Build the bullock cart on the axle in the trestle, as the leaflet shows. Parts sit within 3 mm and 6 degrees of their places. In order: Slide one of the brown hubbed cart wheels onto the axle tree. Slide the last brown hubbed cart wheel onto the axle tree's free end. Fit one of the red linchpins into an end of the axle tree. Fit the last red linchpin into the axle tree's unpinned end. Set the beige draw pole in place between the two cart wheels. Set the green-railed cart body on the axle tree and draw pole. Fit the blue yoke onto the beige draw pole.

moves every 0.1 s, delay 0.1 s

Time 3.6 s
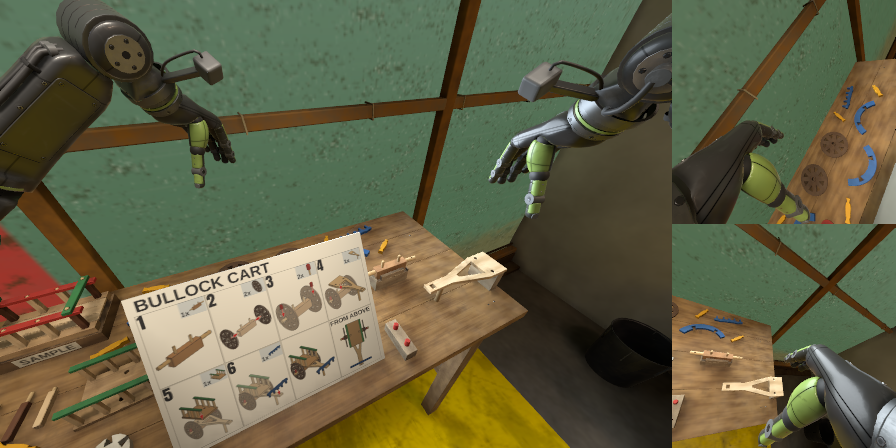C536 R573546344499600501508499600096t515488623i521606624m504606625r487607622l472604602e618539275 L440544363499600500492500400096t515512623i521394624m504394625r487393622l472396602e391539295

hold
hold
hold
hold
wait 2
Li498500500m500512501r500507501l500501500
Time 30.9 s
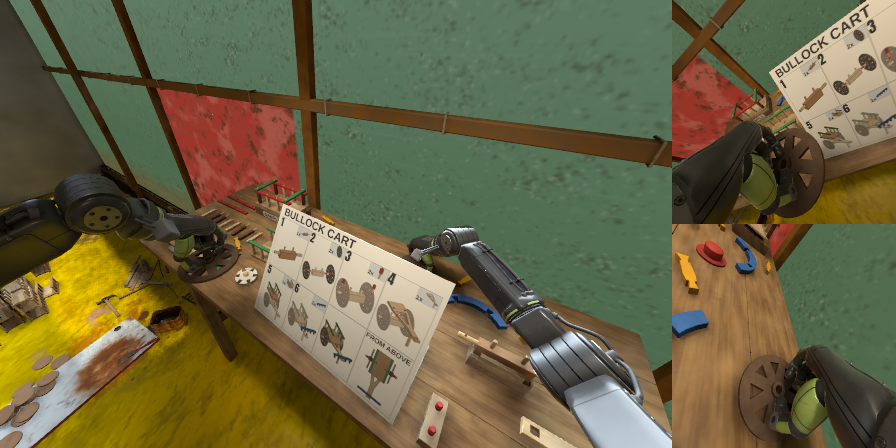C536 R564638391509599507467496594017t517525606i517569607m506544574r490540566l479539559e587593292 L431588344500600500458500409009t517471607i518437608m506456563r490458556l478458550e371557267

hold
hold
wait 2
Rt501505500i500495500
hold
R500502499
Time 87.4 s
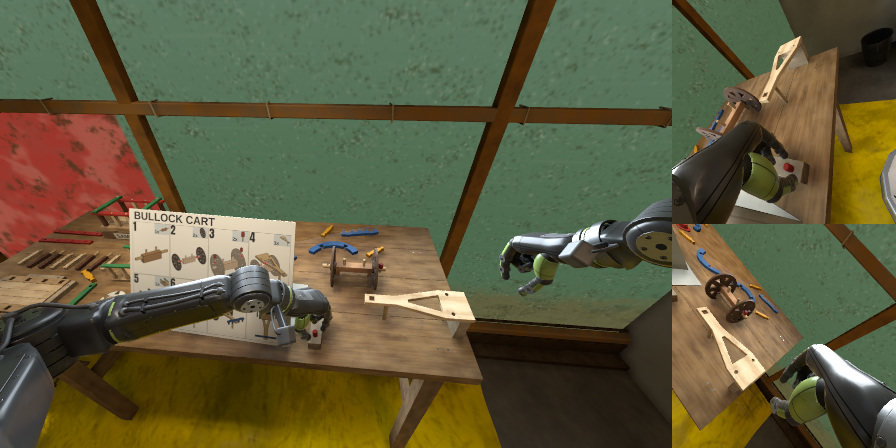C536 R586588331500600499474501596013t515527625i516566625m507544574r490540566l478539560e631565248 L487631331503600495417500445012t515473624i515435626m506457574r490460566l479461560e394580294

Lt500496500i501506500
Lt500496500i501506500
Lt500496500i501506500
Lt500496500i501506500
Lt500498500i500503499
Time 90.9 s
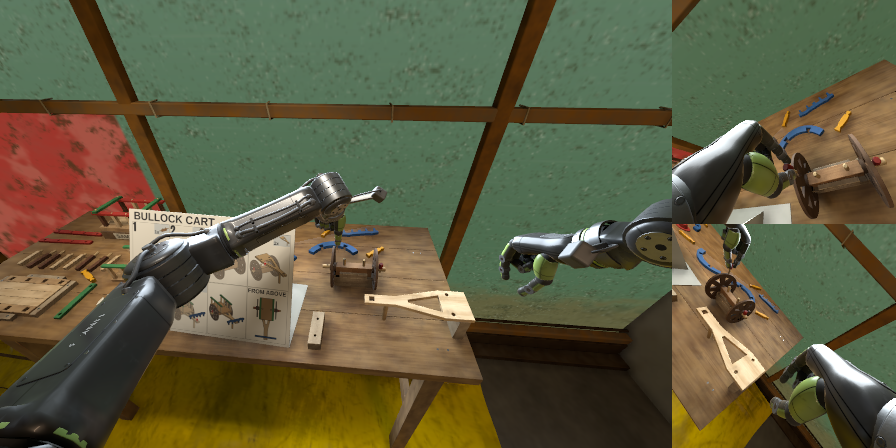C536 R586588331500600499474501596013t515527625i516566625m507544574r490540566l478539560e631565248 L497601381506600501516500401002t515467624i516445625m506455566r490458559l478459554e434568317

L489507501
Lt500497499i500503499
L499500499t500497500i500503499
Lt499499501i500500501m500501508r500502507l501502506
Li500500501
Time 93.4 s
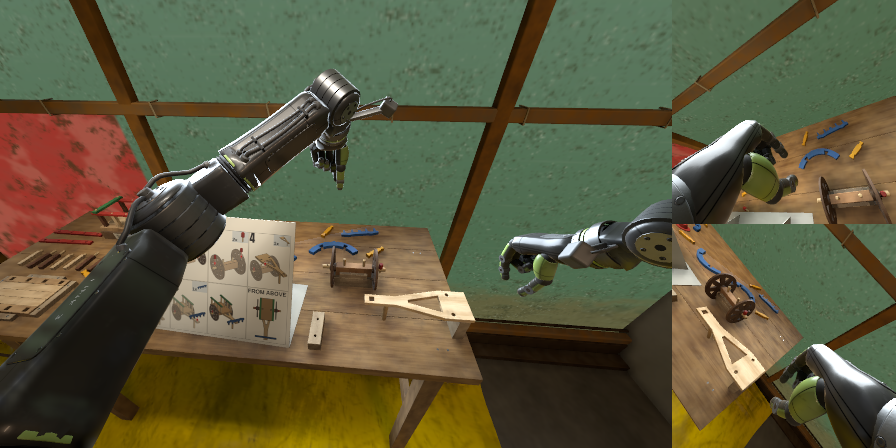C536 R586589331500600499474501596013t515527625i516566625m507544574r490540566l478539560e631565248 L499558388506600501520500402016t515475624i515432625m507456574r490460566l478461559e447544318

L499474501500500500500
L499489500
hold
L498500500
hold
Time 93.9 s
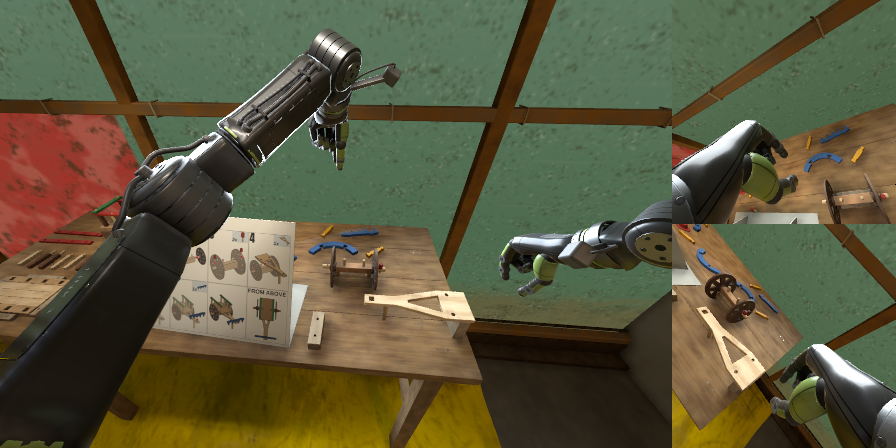C536 R586589331500600499474501596013t515527625i516566625m507544574r490540566l478539560e631565248 L499549389506600501520500402016t515475624i515432625m507456574r490460566l478461559e452536316

hold
hold
hold
L498500498
hold
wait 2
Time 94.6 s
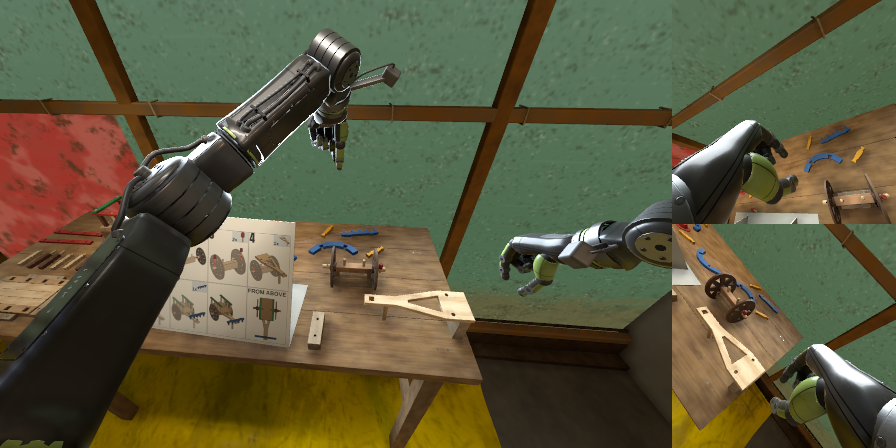C536 R586589331500600499474501596013t515527625i516566625m507544574r490540566l478539560e631565248 L499549389506600501520500402016t515475624i515432625m507456574r490460566l478461559e451536316

B500501499
B499506497
B497513493
B495520488
B494527484
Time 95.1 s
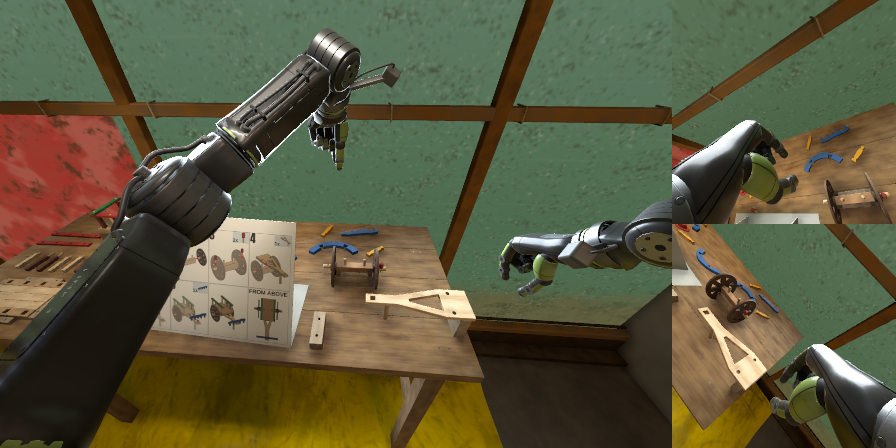C536 R585589331500600499474501596013t515527625i516566625m507544574r490540566l478539560e631565248 L498549389506600501520500402016t515475624i515432625m507456574r490460566l478461559e451536316

B493533481
B492539478
B491545474
B490550471
B489555468
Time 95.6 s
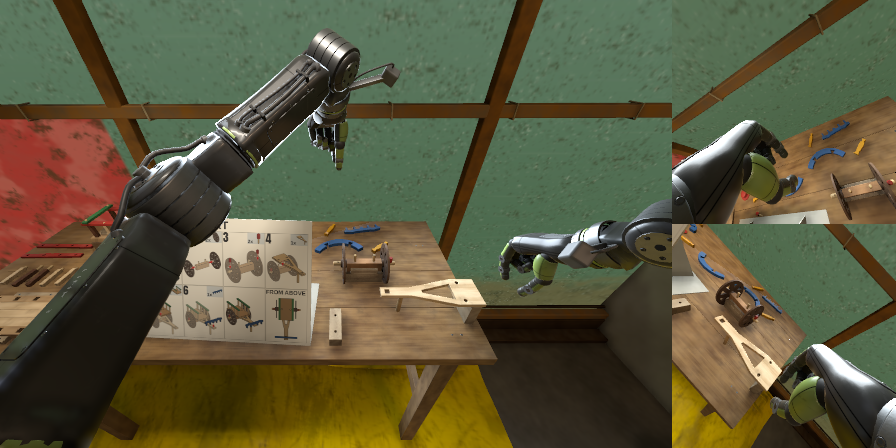C536 R585589331500600499474501596013t515527625i516566625m507544574r490540566l478539560e633565250 L498549389506600501520500402016t515475624i515432625m507456574r490460566l478461559e452536316

B488559466
L499500499 B488563464
B487566462
B487568460
B487569459
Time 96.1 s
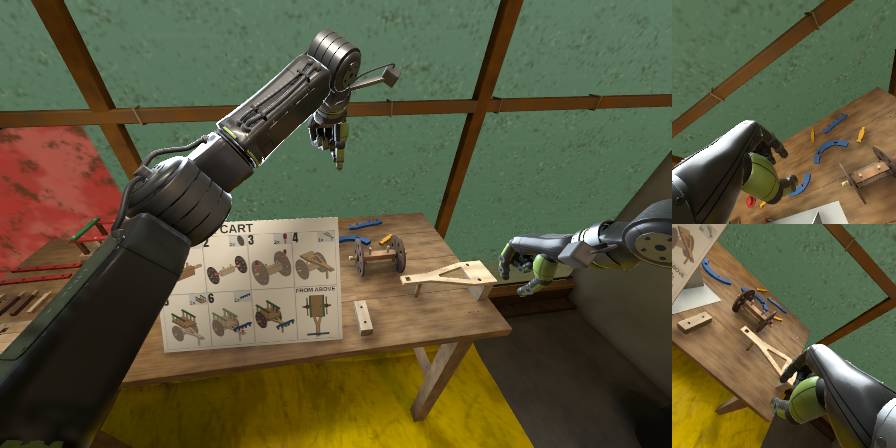C536 R585589331500600499474501596013t515527625i516566625m507544574r490540566l478539560e634565250 L499549389506600501520500402016t515475624i515432625m507456574r490460566l478461559e454536316

B487571459
B486571459
B486570460
B487569461
B488567461
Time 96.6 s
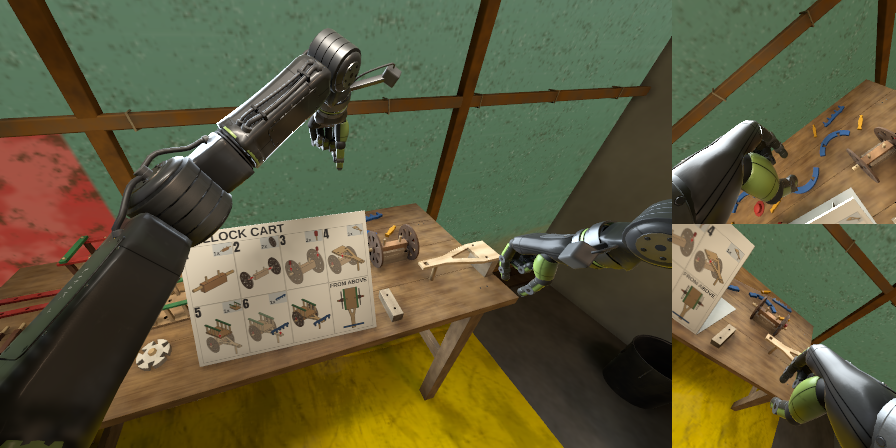C536 R586589331500600500474500596013t515527625i516566625m507544574r490540566l478539560e635565250 L499549389506600501520500402016t515475624i515432625m507456574r490460566l478461559e454536316

B488563463
B488561465
B488557467
B489552469
B491547473
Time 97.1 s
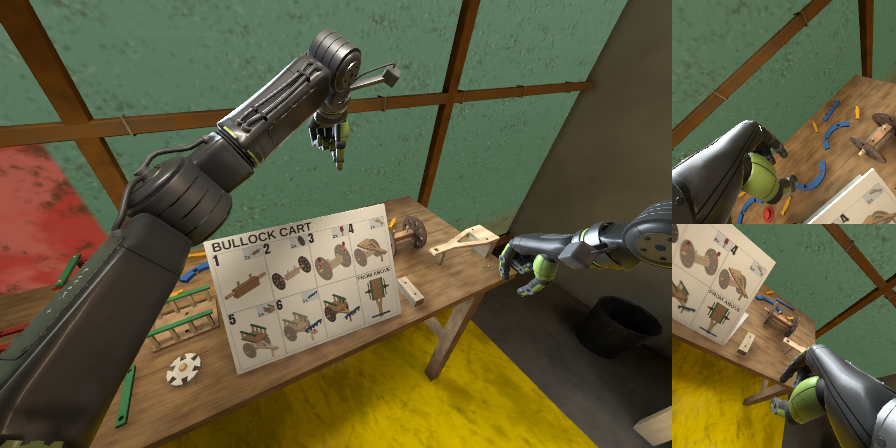C536 R586588331500600500474501596013t515527625i516566625m507544574r490540566l478539560e634565250 L499549389506600501520500402016t515475624i515432625m507456574r490460566l478461559e454536316

B492542477
B493535480
B494529483
B495522486
B496515490
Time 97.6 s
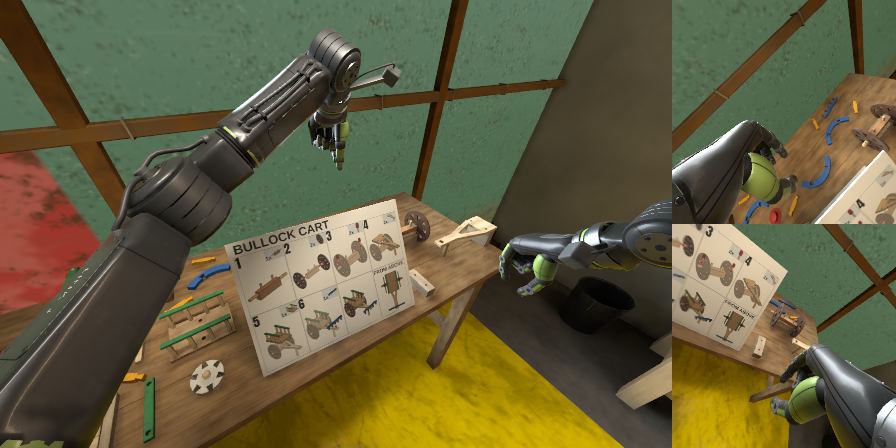C536 R586589331500600500474501596013t515527625i516566625m507544574r490540566l478539560e633565249 L499549389506600501520500402016t515475624i515432625m507456574r490460566l478461559e453536316

B498508495
hold
hold
hold
hold
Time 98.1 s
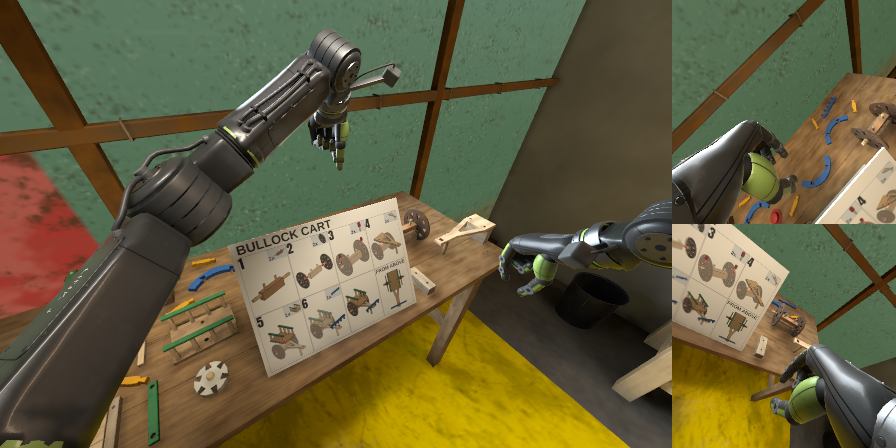C536 R586589331500600499474501596013t515527625i516566625m507544574r490540566l478539560e631565247 L499549389506600501520500402016t515475624i515432625m507456574r490460566l478461559e451536316

hold
hold
hold
L488508498500500497500t500497500i500503500
L475518497499500494500t500496499i500503499r500500499
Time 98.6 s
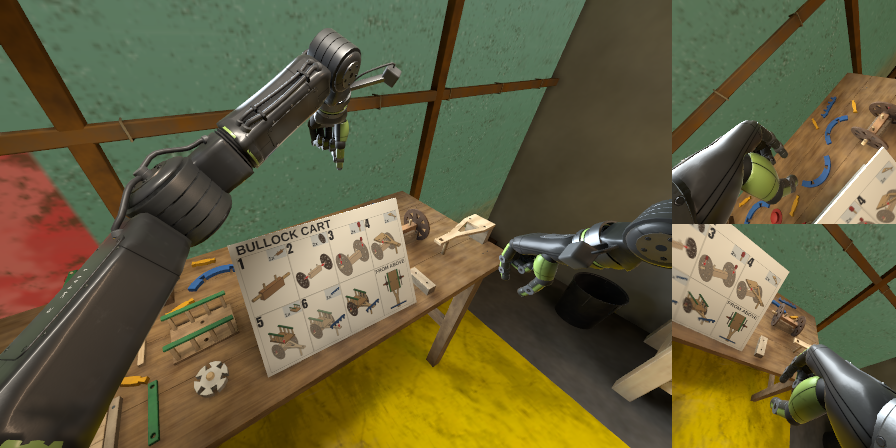C536 R586589331500600499474501596013t515527625i516566625m507544574r490540566l478539560e631565247 L499549389506600502520500402016t515475624i515432625m507456574r490460566l478461559e451536316

L463527496499499491500t500497500i500502500r500499500
L458531495499499489500t500497500i500503500
L455533495499500489500t501494499i501506499m500500497r500500498l501500498
L455534495498500489500t500499500i500501500m499500500r500501500l501500500
L455534495498500488500t499502501i499498501m500500501e451533483
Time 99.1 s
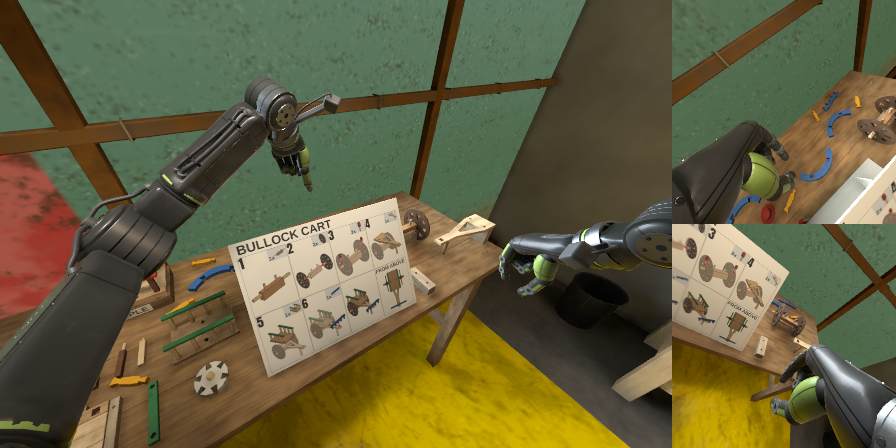C536 R586589331500600499474501596013t515527625i516566625m507544574r490540566l478539560e631565247 L479565386524597500520495402006t516469623i516438624m507456573r490460565l479461558e427553316

L456534495498500488500t499504501m500500502r500500501e454530479
L457535494499499489500e459528477
L460538493499499489500
L464542491498500489500
L470545489498500490500
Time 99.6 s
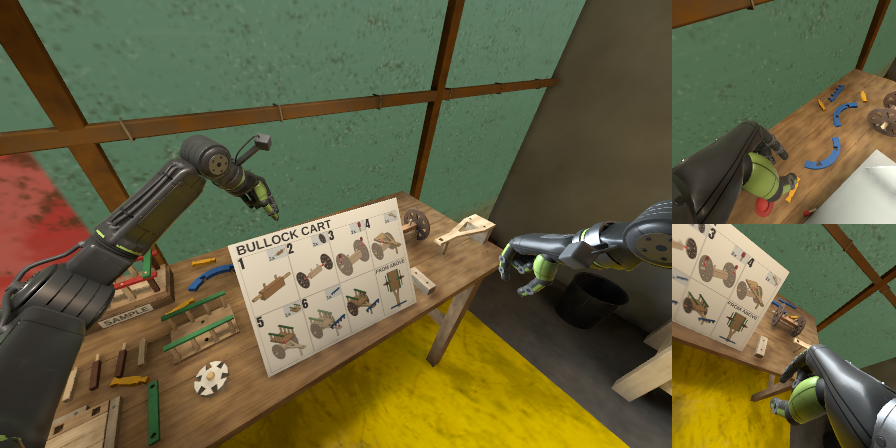C536 R586589331500600499474501596013t515527625i516566625m507544574r490540566l478539560e631565247 L457584383544590498519488403011t515472624i515435626m506457574r490460566l479461559e403570304

L476548487499499491500
L482549486499499491500
L486551484499500492500
L490551484499500492500e485517473
L497545485500500494500
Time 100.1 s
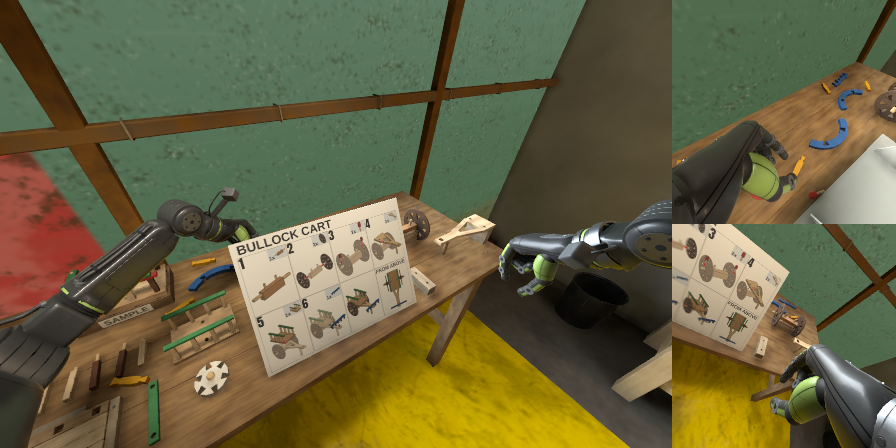C536 R586589331500600499474501596013t515527625i516566625m507544574r490540566l478539560e632565247 L447611376558581496517483403011t515472624i515435626m506457574r490460566l479461559e390584288

L505538486500500496500
L512528489500500497500
L515520492
L515514494
L513511494
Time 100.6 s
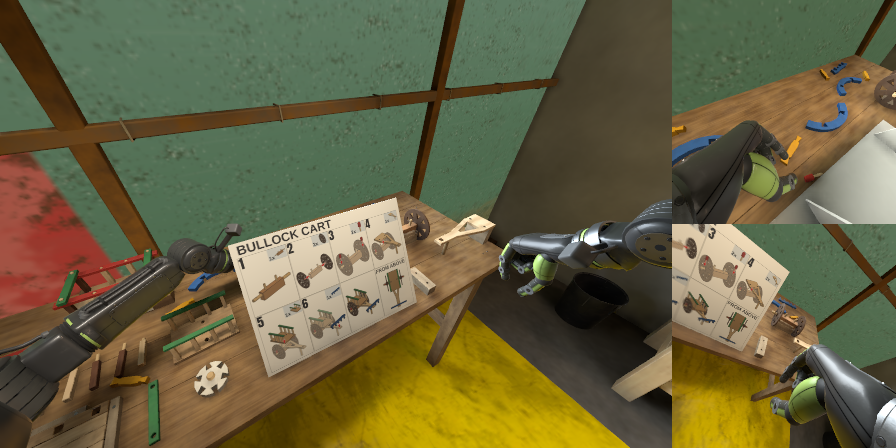C536 R586589331500600499474501596013t515527625i516566625m507544574r490540566l478539560e632565248 L451627371564577496516481403011t515472624i515435626m506457574r490460566l479461559e388591281

L508506496
hold
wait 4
L501500499
hold
hold
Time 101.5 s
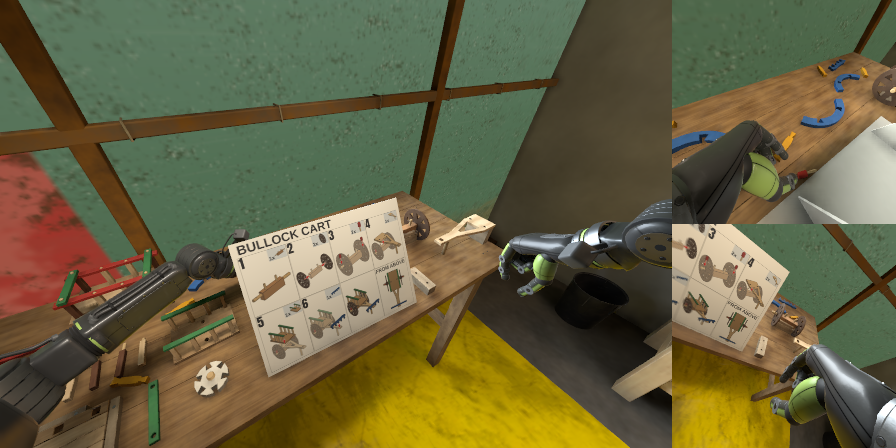C536 R586589331500600499474501596013t515527625i516566625m507544574r490540566l478539560e632565248 L454629370564577496516481403011t515472624i515435626m506457574r490460566l479461559e390592281

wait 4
L504504498
L508509496501499500500
L510511495
L510510496501500501500
L510509497501500501500
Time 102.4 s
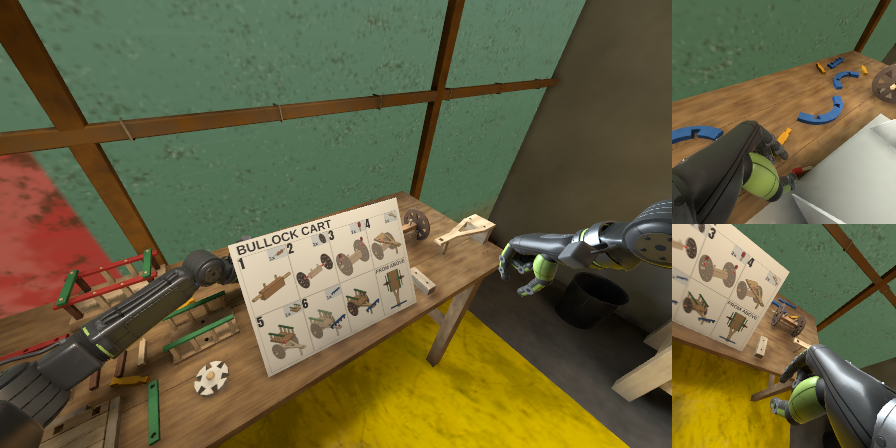C536 R586589331500600499474501596013t515527625i516566625m507544574r490540566l478539560e631565248 L457633369563577497517482403011t515472624i515435626m506457574r490460566l479461559e391594281

L509509498
L507509498
L505508499
L504506499
L502505500
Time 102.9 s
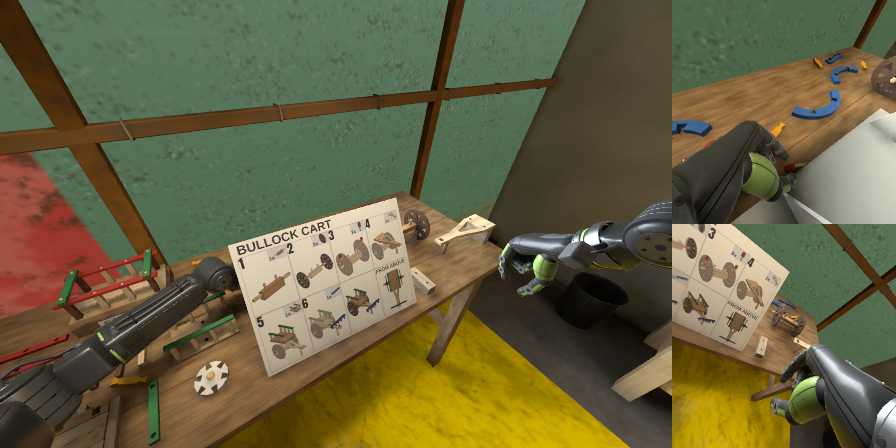C536 R586589331500600499474501596013t515527625i516566625m507544574r490540566l478539560e631565248 L461638368563578497517483403011t515472624i515435626m506457574r490460566l479461559e393597281

hold
Li500499500
hold
L500502498500500500500i500498500
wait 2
L500502499501500500500i499498500
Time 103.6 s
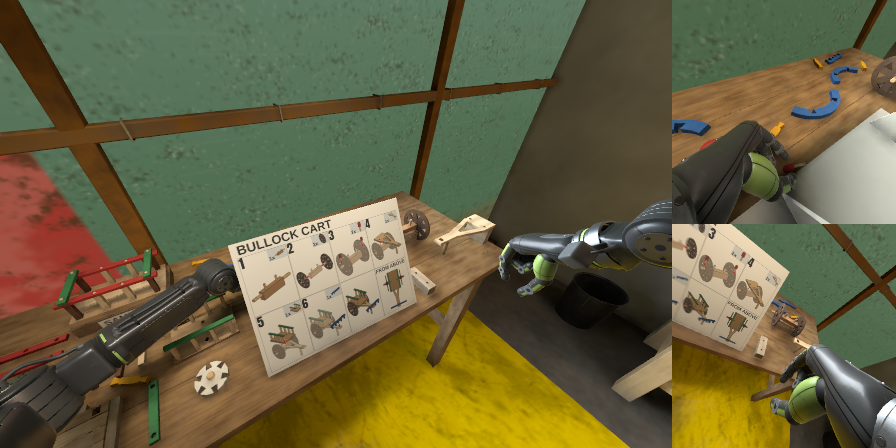C536 R586589331500600499474501596013t515527625i516566625m507544574r490540566l478539560e631565248 L462638368563578498517483403011t515472624i516436625m506456574r490460566l479461559e394598281

L500502498502500500500
L500501498502500499500i499497500
L499502498502500499500
L499502498502500499500
L500501499502500500500i499497501
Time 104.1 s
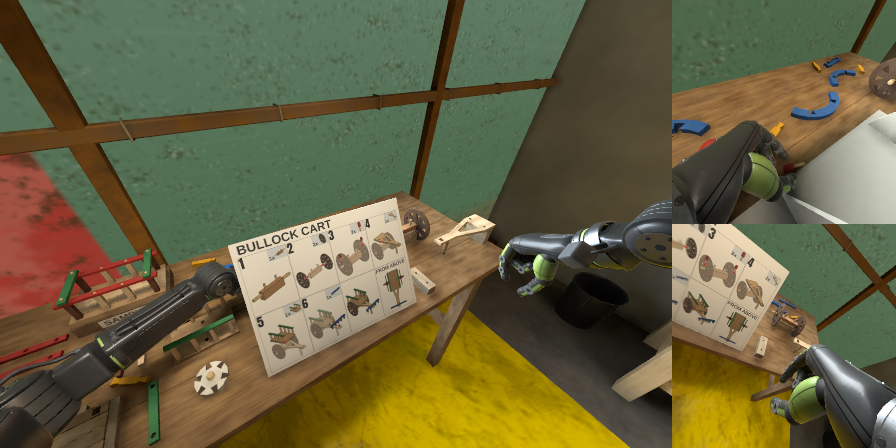C536 R586589331500600499474501596013t515527625i516566625m507544574r490540566l478539560e631565248 L462638368564577501517487402011t515472624i515435625m506456574r490460566l479461559e393598280

L500501499502500500500
L500502498502499499500
L499502498502499499500
L500502499501500500500
hold
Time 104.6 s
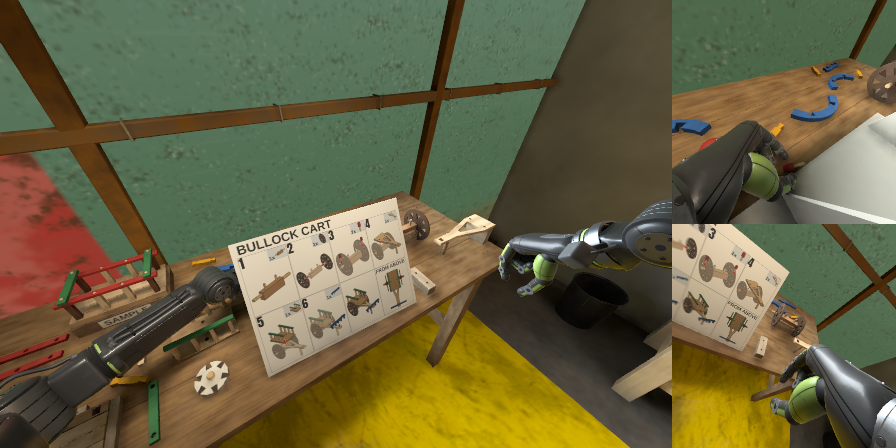C536 R586589331500600499474501596013t515527625i516566625m507544574r490540566l478539560e631565248 L462638368565576504517491402011t515472624i515435625m506456574r490460566l479461559e392599278

hold
Lt500495500i500503501
Li500504500
Lt500495500i500505500
L500502499t500496500i501507500
L500501499t500496500
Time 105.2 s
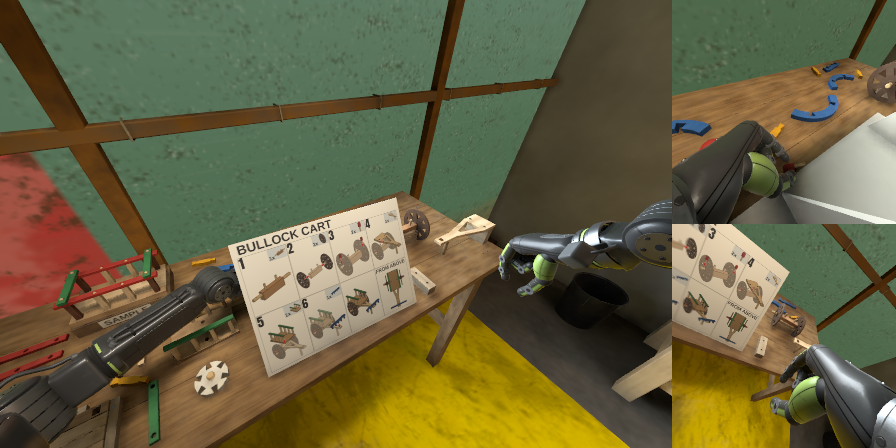C536 R586589331500600499474501596013t515527625i516566625m507544574r490540566l478539560e631565248 L462639368565576504517491402005t515468624i515439626m506456574r490460566l479461559e393599278

Lt500495500i501506500
Lt499494500i501507500
Lt499498499i500505499
Lt500494497i501507497m500500498r500500499l500500499
Lt500491497i501508497m500500497r500500497l500500497
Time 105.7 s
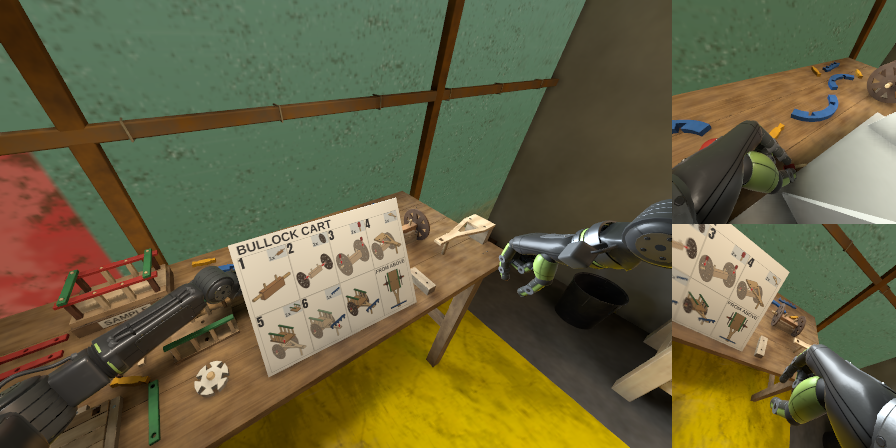C536 R586589331500600499474501596013t515527625i516566625m507544574r490540566l478539560e631565248 L462638368565576504517490402000t516466625i516445626m506456574r490460566l479461559e393599278

Lt500490497m500500497
Lm500500497r500500497l501500497
Lm500500497r500500497l501499498
Lt499492498m500500497l501499498
Lm500500497r500500497l500500498
hold
Lm500500497r500499498l500499498
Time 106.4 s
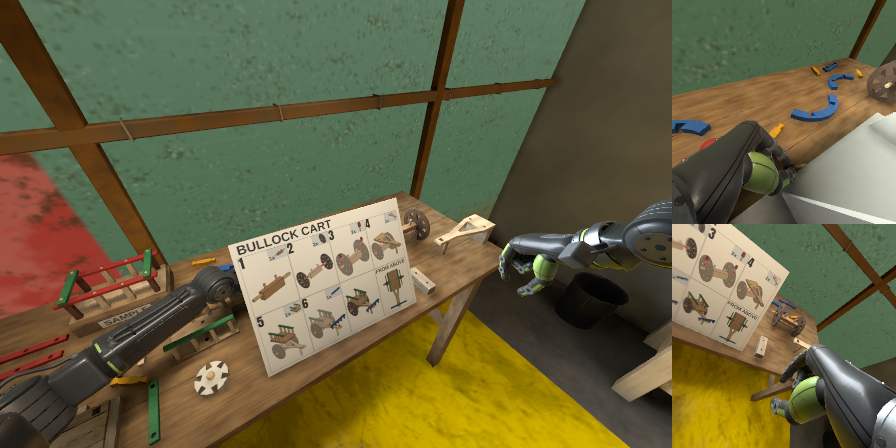C536 R586589331500600499474501596013t515527625i516566625m507544574r490540566l478539560e631565248 L462638368565576504517490402000t516465625i516446626m506456568r490460560l479460554e393599278

hold
hold
L499501500500502501500m500499499r500499499
L499501500501504501500
L499501501501504502500
L499502500501504502500
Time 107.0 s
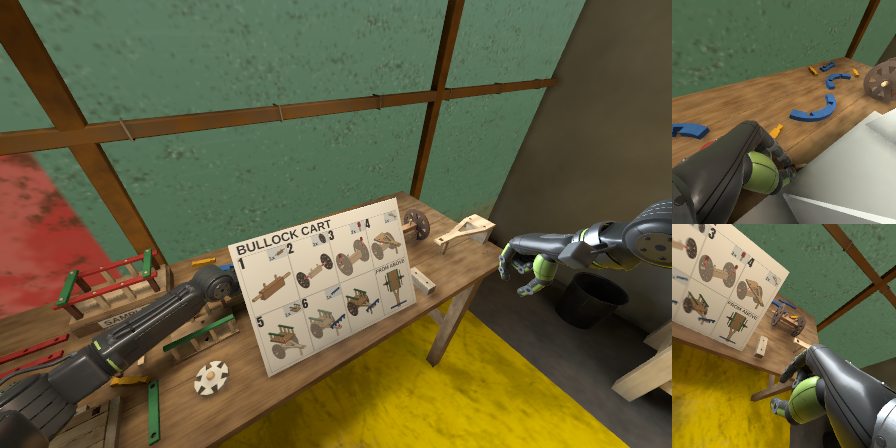C536 R586589331500600499474501596013t515527625i516566625m507544574r490540566l478539560e631565248 L462638368564577502514491401000t516464624i516447625m506455565r490459558l479459552e392599279

L500502500501504502500
L499502500501504502500
L499502501501504502500
L499502501501504502500
L499502501501504502500
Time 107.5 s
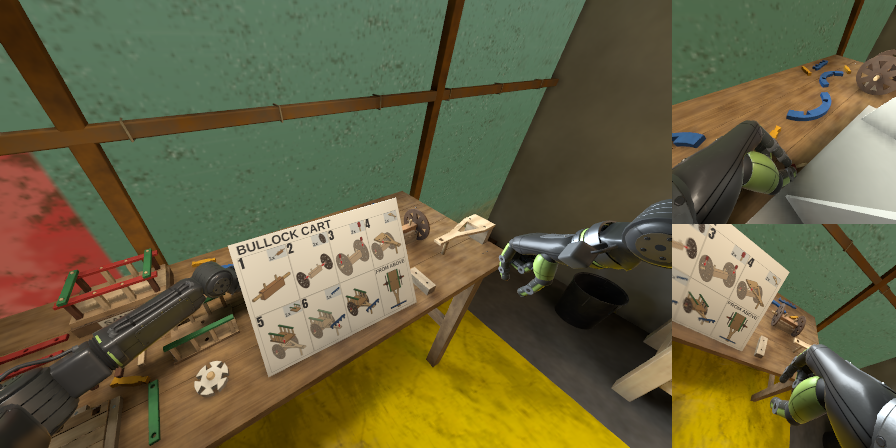C536 R586589331500600500474501596013t515527625i516566625m507544574r490540566l478539560e631565248 L461638369562579499507494400000t517464624i517448625m506455565r490459558l479459552e392597280

L499502500501505502500
L499503500501505501500
L499503501501504501500
L499502501500504502500
L499503500500504502500
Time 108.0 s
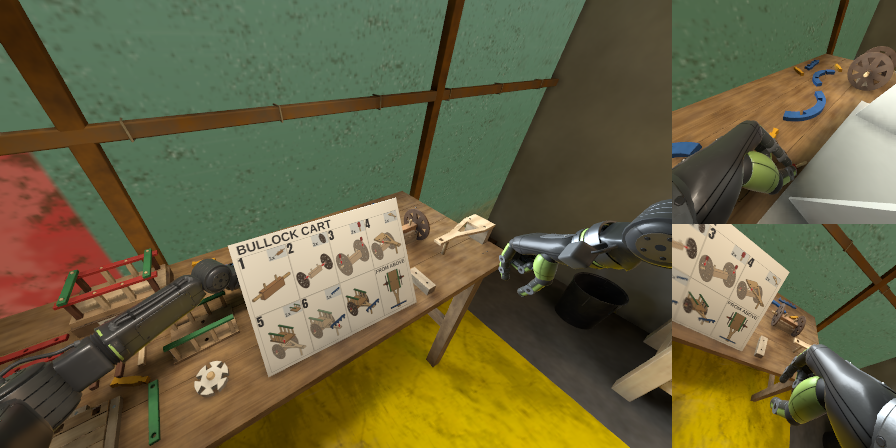C536 R586589331500600500474501596013t515527625i516566625m507544574r490540566l478539560e631565248 L461638370560580496499496400000t518462624i517449625m506455565r490459558l479459552e393596282

L499503500501504502500
L499503500501505502500
L499503501501505502500
L498503501501504502500
L498503500501504502500i501504499r499499499
